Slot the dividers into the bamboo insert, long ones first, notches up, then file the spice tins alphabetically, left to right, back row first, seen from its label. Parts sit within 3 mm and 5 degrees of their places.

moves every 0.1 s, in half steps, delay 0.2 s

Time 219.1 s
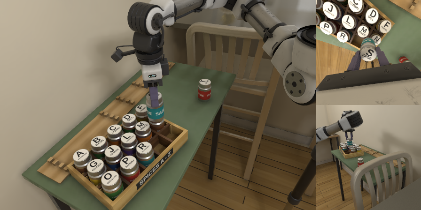C538 R492603382501600501490499599043e557548447

R506514464
R501514483
R501510494
hold
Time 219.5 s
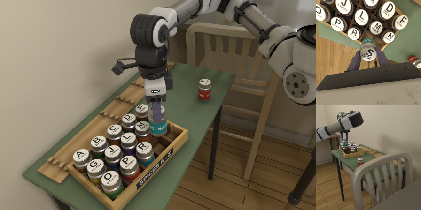C538 R494606372500600501491499600043e549549444

hold
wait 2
R500512500
R500526500
R500542500
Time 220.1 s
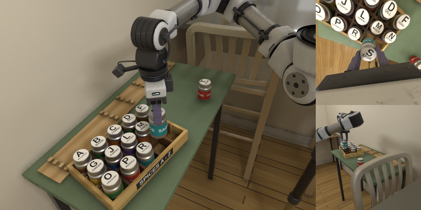C538 R494607371500600500491500600043e548549444

R498550501
R498548501
R500542500
R500538500
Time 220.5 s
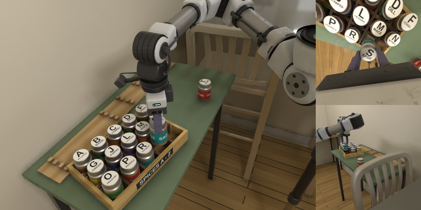C538 R494616372501600500491500600043e547552444

R499536498
R500536500
R500534500
R500524500
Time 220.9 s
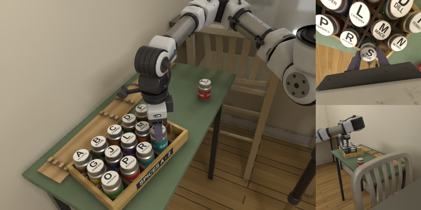C538 R494624371500600500491500600043e546556445

R500516500500500500515
hold
hold
hold
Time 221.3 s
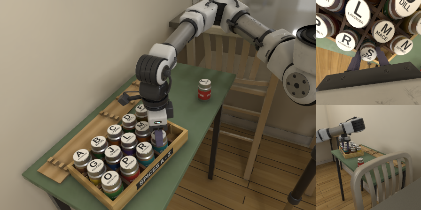C538 R494629372500600500491500600043e545558445

hold
R500500500
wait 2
R500486500
R501470502
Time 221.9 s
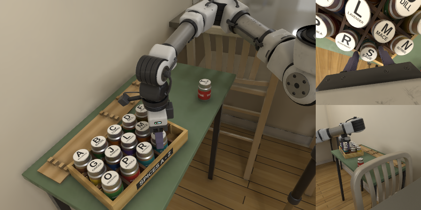C538 R494629372500600500491500600058e545558445

R509452515
R521446534500498500500
R540458560500496500500
R553476582500492500500e606506543
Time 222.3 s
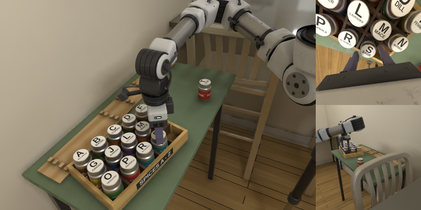C538 R494623373500600500491500600058e547556446

R562490596500492500500e622518542
R562498600502492499500e624522534
R563500598502492499500
R563500598502490499500
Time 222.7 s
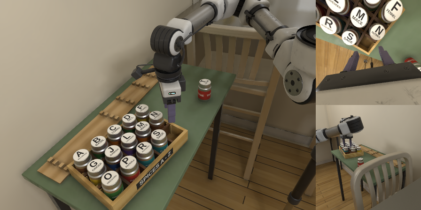C538 R504617388500600500486500599058e568556453

R563500598502490499500
R563500598502492499500
R563500598501492497500
R563502598501492497500
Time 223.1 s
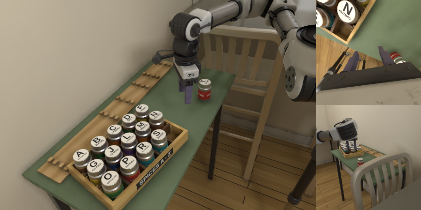C538 R517617409500600501479499598058e594561456

R560504593502492499500
R554506584502494499500
R545510569502496499500
R534516552
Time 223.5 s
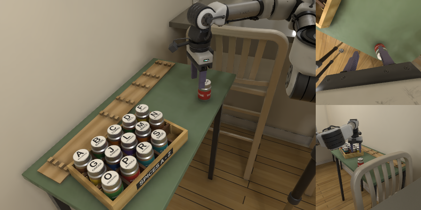C538 R530617429500600501474499596058e617566452

R520518532
R509516515
R502512503
R500504500500500500500
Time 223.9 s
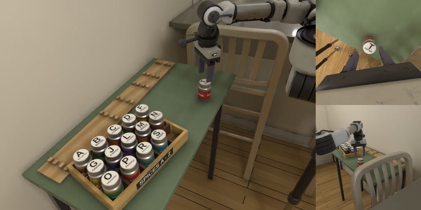C538 R537620440500600501472499596058e627569449

hold
hold
hold
R500512500
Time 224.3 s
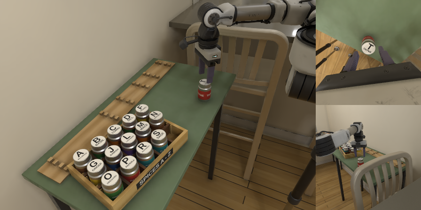C538 R537622441500600501472499596058e627570448

R500526500e497520502
R500536500
R499538503500500500476
R501530502
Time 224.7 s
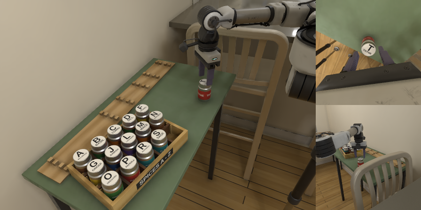C538 R537625441501600501472499596058e628572449

R500518500
R500508500
hold
hold
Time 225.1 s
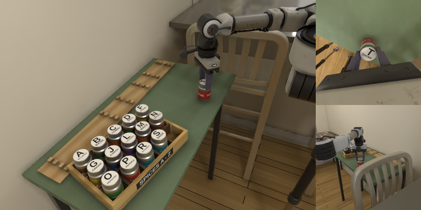C538 R537630441500600501472499596044e628575449

R500490500
R500472500
R500440500
R501414497
R493402485500502500500
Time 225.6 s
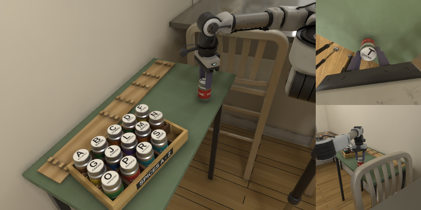C538 R537628441500600501472499596043e628574449

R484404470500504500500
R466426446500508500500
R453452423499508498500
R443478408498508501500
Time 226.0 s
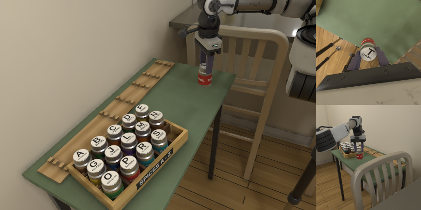C538 R536609438500600502473499596043e625564449

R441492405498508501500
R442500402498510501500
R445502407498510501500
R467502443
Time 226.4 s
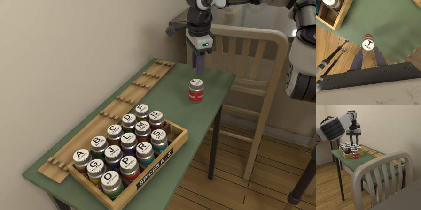C538 R525602420501600501479499598034e609554452

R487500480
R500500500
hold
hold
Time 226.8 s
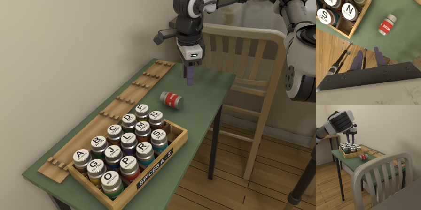C538 R518603408501600501484499599034e596548452

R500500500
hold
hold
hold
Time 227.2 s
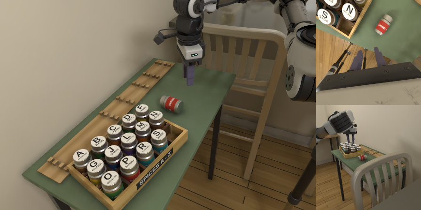C538 R518603408500600501484499599034e597549453

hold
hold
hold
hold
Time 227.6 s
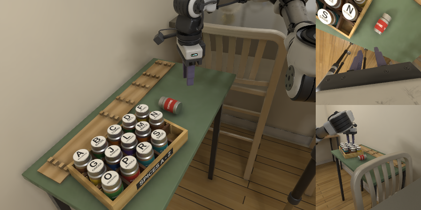C538 R518603408500600501484499599034e597549453

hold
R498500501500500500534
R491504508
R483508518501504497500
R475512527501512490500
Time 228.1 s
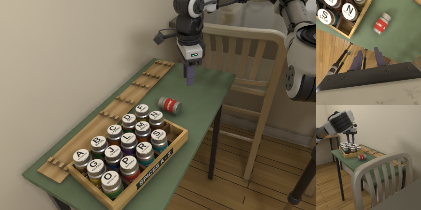C538 R518603408500600501484499599034e597549453

R469514533501520483500
R467514537502524477500
R468514536501526476500
R469514533500528477500
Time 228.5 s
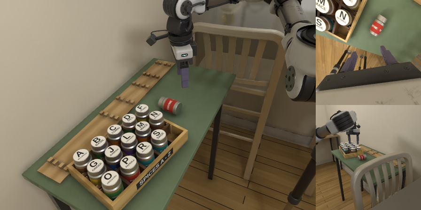C538 R513605413507600501492500600068e591548453

R471514532500528477500
R470514531497528476500
R470516531497528476500
R470520531494528475500
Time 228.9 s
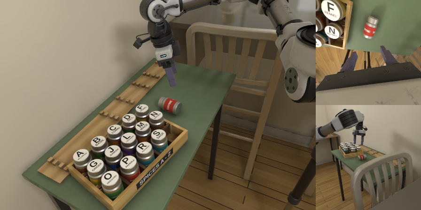C538 R507608420524597498511500599068e578546452

R471522530494528475500
R472526527492528476500
R476530522492528479500
R480538517492528479500
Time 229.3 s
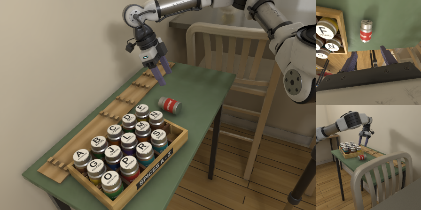C538 R500611427540591487532499595068e566550451

R486544511489526479500e459532495
R492550503488524481500e468524494
R499552498491522485500e477524498
R502554496494514490500
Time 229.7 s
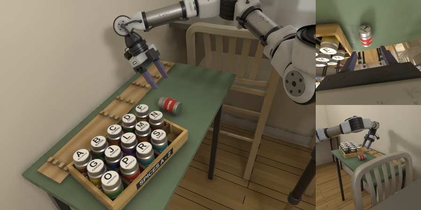C538 R496619430550582472550499587068e556557450

R502552496
R502540496
R502524499
R500510500
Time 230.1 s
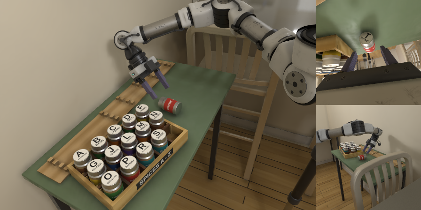C538 R496630430553576463559499581068e553563450

R500504500
hold
hold
hold
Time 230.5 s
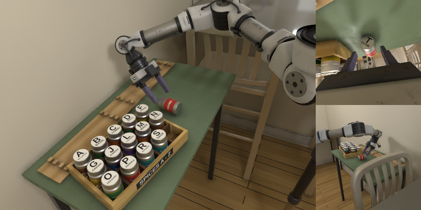C538 R496633430552577463559499581068e553565450

R504506495
R511514491
R521526485
R527534479
R525536480
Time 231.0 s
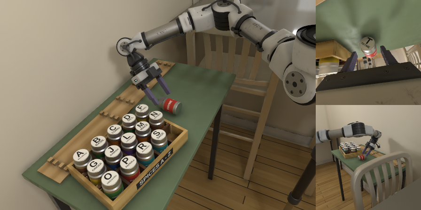C538 R497635429552577463559499581068e554565451

R521530485
R515522491
R510514494
hold
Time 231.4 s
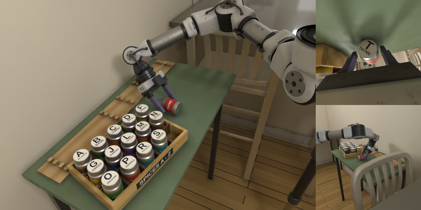C538 R503642425553577463559499581068e557567452

hold
hold
R499500498500500500466
hold
hold
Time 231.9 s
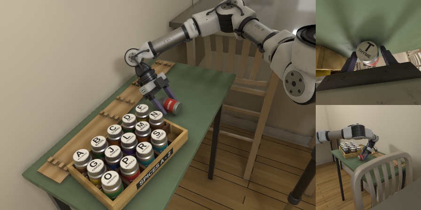C538 R503643424552577463559499581068e558568453

hold
hold
hold
hold
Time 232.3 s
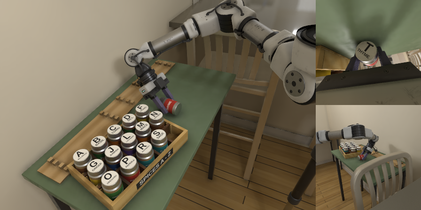C538 R503643424552577463559499581049e558568453

hold
R500486500
R501468502
R501440502
R501418502
R501410502502498503500
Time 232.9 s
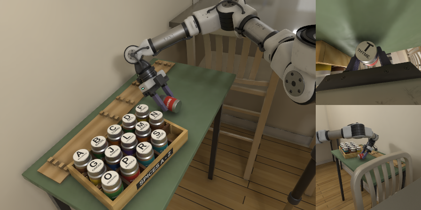C538 R503639424552577463559499581049e558566453

R499420503506496510500
R499448506511490517500
R497476507516486523500
R495492508517484527500
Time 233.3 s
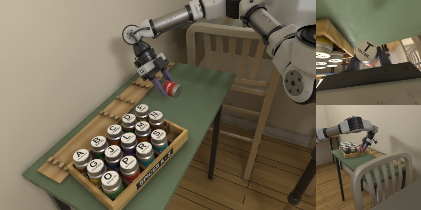C538 R503622424549581467557499582049e562556452

R495494508518484529500
R495492508516484530500e545486505
R495492510516484533500e550506512
R495492510514484531500e551508511
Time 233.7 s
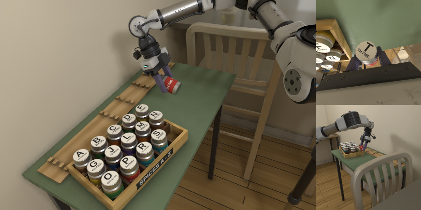C538 R503620426535592482547499588049e569549451

R495492510514484531500e551500506
R496492509513484532500e555510509
R496492509511484533500e558530514
R496494512511484533500e558532511
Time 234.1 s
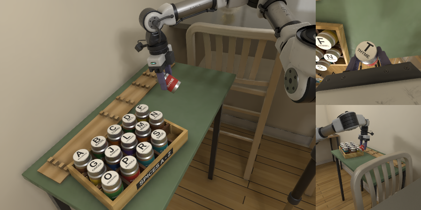C538 R501618428514599496536499593049e579549453

R496494512510484531500
R497496511508484532500
R497496511508484532500
R496498512507484534500
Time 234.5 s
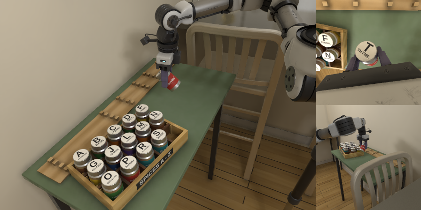C538 R501617430491600503525499597049e591554455

R495500510507484534500
R496502509505486535500
R498502508505484535500
R497502507503484536500
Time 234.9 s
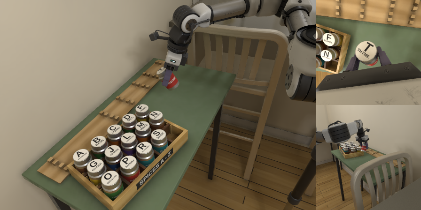C538 R500617432467594506514499599049e605560455

R496504505502484534500
R496506505499484533500
R497506502499484533500
R496506500500484535500
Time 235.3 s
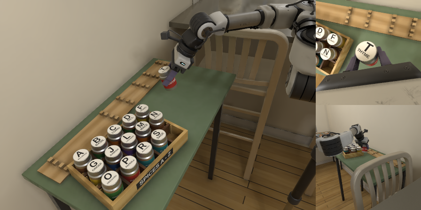C538 R499618433444583502502499600049e619573452

R496510500499484533500
R498534501498490523500
R499560503498494513500
R500568500
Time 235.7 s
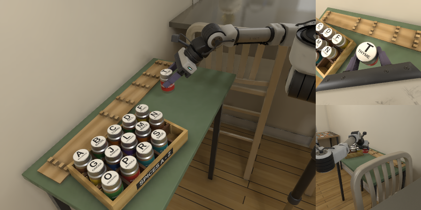C538 R498620434426567494491499600048e630589447

R500558500
R500540500
R500524500
R500512500
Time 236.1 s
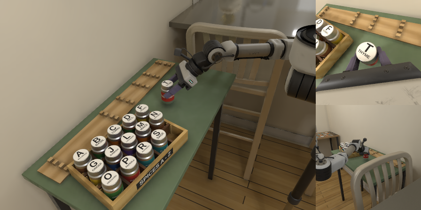C538 R498632434424564492490499599048e633600443

hold
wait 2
R502502499
R502506499
R500510500
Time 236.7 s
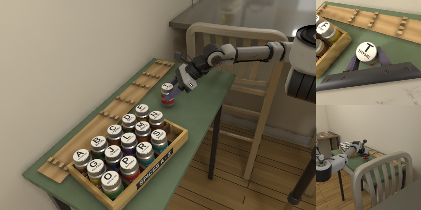C538 R498635434424565492490499599048e633601443

R501512502
R500512500
R500500500
hold
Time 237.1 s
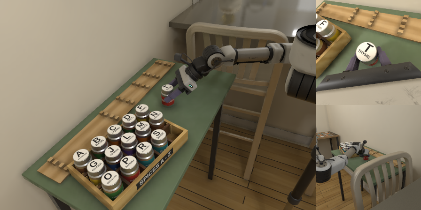C538 R498636434424564492490499599048e633602442

hold
hold
hold
hold
R501500502500500500519
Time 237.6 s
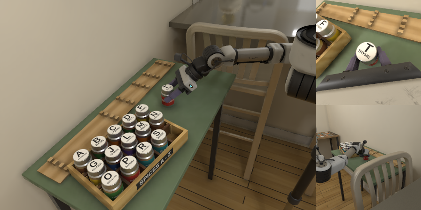C538 R498636434424565492490499599048e633602443

hold
hold
hold
hold
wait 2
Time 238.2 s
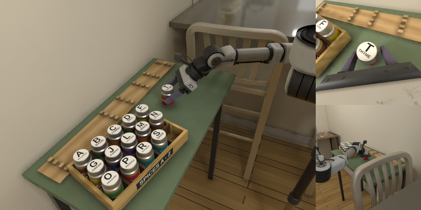C538 R498636434424565492490499599067e633602442

hold
R499494498502500496500
R499488498501500490500
R500486500501500483500
R501486502502500473500
R503486501503500467500
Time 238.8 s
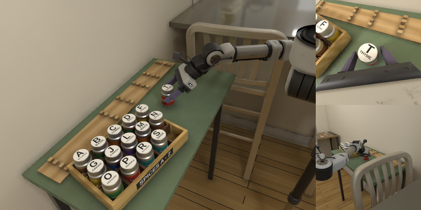C538 R498635434427568493490499599067e632600444

R504484500504500465500
R504482500504502465500
R504482500503502463500
R504482500503500463500
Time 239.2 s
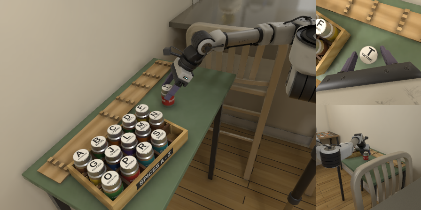C538 R499632434445583495489499599067e622586451

R504482500503500463500
R504480500503500463500
R504480500504500465500
R507480500505500466500
